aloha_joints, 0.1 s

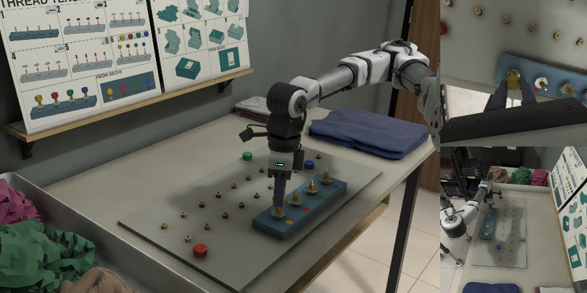R joints 45 94 -92 137 -89 85 -125, 543 131 91, 1 1 -100, 60 -80 0, 26. Torso joints 637. Base. Camera -42 793 597, 70 -59 -40, -64 -77 0
[0.791, 1.648, -1.612, 2.398, -1.557, 1.480, -2.182, 0.24, 0.637, 0.000, 0.000, 0.000]

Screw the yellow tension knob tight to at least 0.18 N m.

[0.789, 1.651, -1.613, 2.398, -1.556, 1.479, -2.080, 0.17, 0.637, 0.000, 0.000, 0.000]
